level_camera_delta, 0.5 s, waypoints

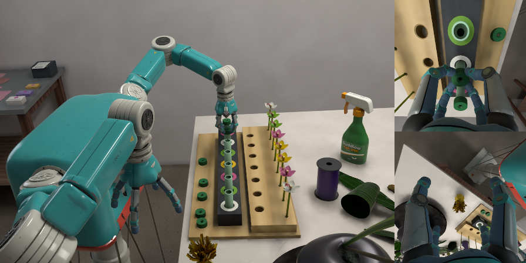R -152 559 714, 0 100 0, 20 0 98, 126, tips 0 -73 123, 72 0 123, 0 72 123, -72 0 123. L 58 752 1396, 1 100 -1, -74 0 -68, 25, tips 0 20 122, 19 0 122, 0 -19 122, -19 0 122. Base. Camera 869, -4 47 88, 100 7 0

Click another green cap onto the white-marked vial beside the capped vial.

R501500501500500500500 L500518502500500501486t500477486i468500478m499534476r531500479 B500500500
